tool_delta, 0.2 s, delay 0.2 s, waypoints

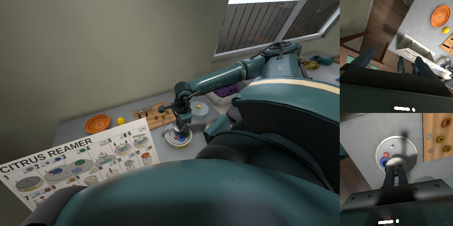R 47 467 336, -1 100 0, -40 0 92, 11. L -552 131 65, 0 100 0, 74 0 67, 110. Base. Head -42 48. Camera 1383, 0 74 67, 100 0 0

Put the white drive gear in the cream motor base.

R500500504500501500489 L500500500 B499500500 E503498
